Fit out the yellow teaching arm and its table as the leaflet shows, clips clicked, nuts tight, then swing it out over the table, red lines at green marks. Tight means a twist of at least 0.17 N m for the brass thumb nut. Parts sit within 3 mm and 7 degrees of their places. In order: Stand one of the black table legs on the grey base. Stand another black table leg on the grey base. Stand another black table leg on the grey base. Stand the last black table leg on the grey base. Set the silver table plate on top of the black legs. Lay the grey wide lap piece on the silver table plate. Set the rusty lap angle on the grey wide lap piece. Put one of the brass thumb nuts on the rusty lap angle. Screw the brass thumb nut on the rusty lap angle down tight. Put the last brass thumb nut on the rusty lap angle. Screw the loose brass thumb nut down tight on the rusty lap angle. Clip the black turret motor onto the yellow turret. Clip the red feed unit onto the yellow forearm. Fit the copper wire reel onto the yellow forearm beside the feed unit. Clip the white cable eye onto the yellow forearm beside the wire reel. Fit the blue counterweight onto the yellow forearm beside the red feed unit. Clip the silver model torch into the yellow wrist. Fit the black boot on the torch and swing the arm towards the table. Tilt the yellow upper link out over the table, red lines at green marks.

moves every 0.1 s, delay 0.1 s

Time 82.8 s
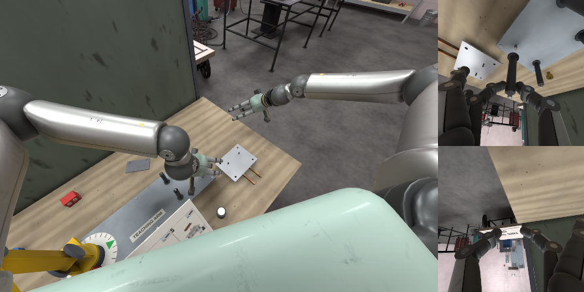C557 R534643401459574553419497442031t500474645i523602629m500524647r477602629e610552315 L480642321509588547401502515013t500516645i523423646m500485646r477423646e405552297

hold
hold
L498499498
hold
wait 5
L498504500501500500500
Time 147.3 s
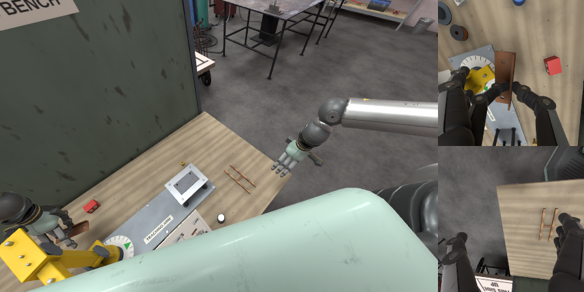C557 R576657335503599516430514430126t500414638i523585640m500585640r477584640e631553289 L356671273505599491457510590000t500509644i523422645m500494646r477422645e353561215

L545490536499493499500
L547489536500493499500
L547490534500494500500
L548491533499494500500e509504542
L550491533499494499500e512498548
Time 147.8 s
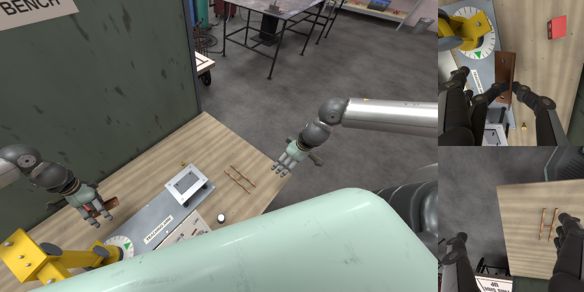C557 R576657334503599516430514430126t500414638i523585640m500585640r477584640e631553289 L382666293507599491446511583000t500509644i523422645m500494646r477422645e356566233

L550492531499494499500e515494549
L551494529499495499500e518493548
L551495528500495500500e522494548
L552495527500495500500e525497546
L552497525500496500500e528502543
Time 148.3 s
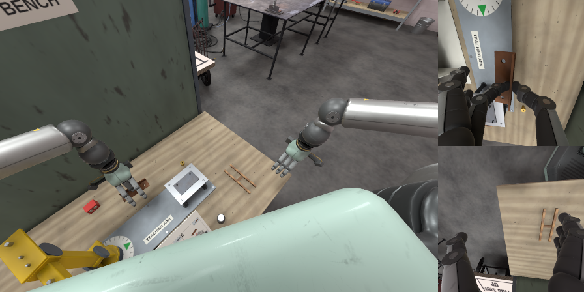C557 R576657334503599516430514430126t500414638i523585640m500585640r477584640e631553289 L410663310508599490437513577000t500509644i523422645m500494646r477422645e364563259

L553500523500496499500e532500543
L554502523500496499500e535500541
L552506521500496500500e538506538
L550510518500496500500
L542513513
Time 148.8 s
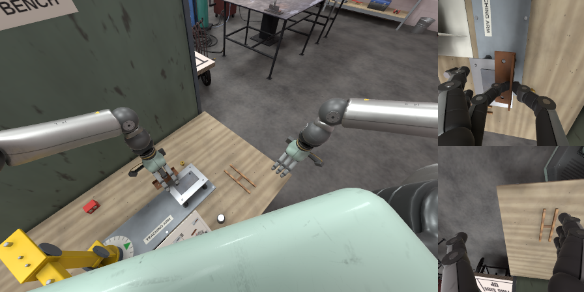C557 R576657334503599516430514430126t500414638i523585640m500585640r477584640e631553289 L439665323509599490432513572000t500509644i523422645m500494646r477422645e382564281

L533516509500499499500
L519517504
L510516501
L503508499
hold
